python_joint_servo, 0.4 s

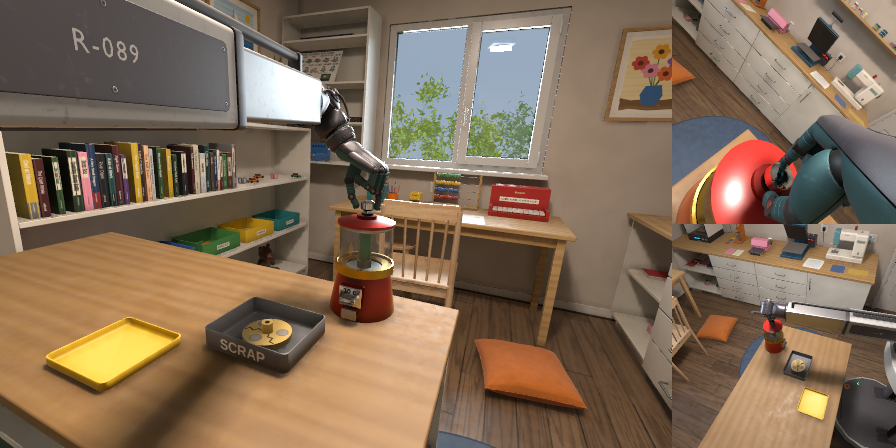R joints -2 92 260 -37 -91 88, 810 -83 248, 0 0 -100, 5 -100 0, 13, tips 16 23 122, 15 70 123, 7 33 70, -8 29 64, -17 31 56. Torso joints 701. Base. Camera 83 -237 380, 93 28 -24, 30 -95 4
arm.servo_j([-0.036, 1.607, 0.260, -0.647, -1.588, 1.541])
arm.gripper.move(0.013)
arm.move_thumb(0.016, 0.023, 0.122)
arm.move_index(0.015, 0.070, 0.123)
arm.move_middle(0.007, 0.033, 0.070)
arm.move_ring(-0.008, 0.029, 0.064)
arm.move_little(-0.017, 0.031, 0.056)
torso.move(0.701)
base.move(0.000, 0.000, 0.000)

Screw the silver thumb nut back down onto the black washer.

arm.servo_j([0.051, 1.611, 0.179, -0.365, -1.061, 0.642])
arm.gripper.move(0.022)
arm.move_thumb(0.015, 0.020, 0.122)
arm.move_index(0.015, 0.077, 0.123)
arm.move_middle(0.006, 0.035, 0.081)
arm.move_ring(-0.008, 0.030, 0.071)
arm.move_little(-0.017, 0.031, 0.065)
